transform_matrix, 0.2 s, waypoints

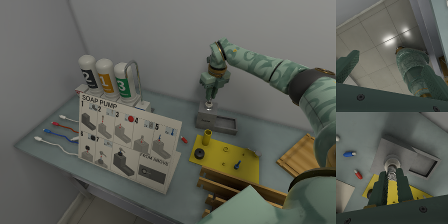R 495 -474 184, 0 -1 -100, -13 -99 1, 16. L 471 392 360, 0 0 -100, 0 -100 0, 110. Base. Camera 103 -39 656, 61 -34 -72, -49 -87 0
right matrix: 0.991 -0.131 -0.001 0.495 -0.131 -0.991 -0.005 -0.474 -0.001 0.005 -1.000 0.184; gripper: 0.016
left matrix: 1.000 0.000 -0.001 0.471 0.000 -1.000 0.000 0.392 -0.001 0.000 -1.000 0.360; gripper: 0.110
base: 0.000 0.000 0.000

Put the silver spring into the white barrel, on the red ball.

right matrix: 0.991 -0.131 -0.001 0.494 -0.131 -0.991 -0.005 -0.474 -0.001 0.005 -1.000 0.178; gripper: 0.011
left matrix: 1.000 0.000 0.000 0.471 0.000 -1.000 0.000 0.392 0.000 0.000 -1.000 0.360
base: 0.000 0.000 -0.001
